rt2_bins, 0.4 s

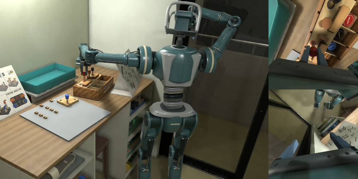R 329 -172 472, 0 1 -100, -34 94 1, 110. L 395 597 149, 0 0 -100, -27 -96 0, 24. Base. Camera -1376 524 869, 89 -17 -43, -15 -99 7

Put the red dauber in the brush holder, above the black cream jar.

0 128 128 128 128 128 128 0 128 128 124 128 128 128 255 128 128 128
